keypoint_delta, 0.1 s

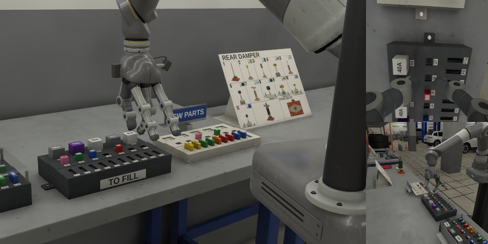R -99 347 1112, 1 100 -1, 62 -2 -78, 18, tips 0 -22 175, 30 119 162, 0 20 178, -30 118 162. Camera 1317, 1 29 96, 100 -4 0

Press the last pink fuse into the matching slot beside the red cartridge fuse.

R534499531497500503502500496t500499500i500505495m500501500r500505495
